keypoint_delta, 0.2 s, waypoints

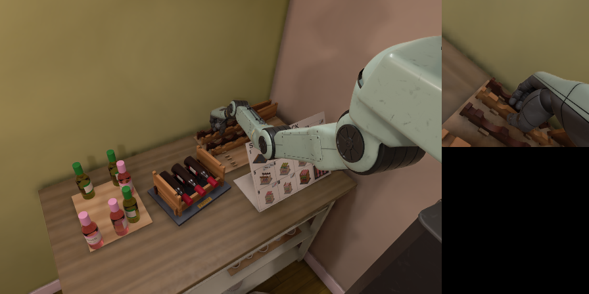R 43 945 1090, 4 99 10, -54 -7 84, 19, tips 19 37 149, 31 75 150, 8 75 150, -13 48 80. Base. Camera 1012, 4 70 72, 100 -6 0

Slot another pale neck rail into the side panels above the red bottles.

R500513500497500504502501496t500501500i500499500m500499500r500501500
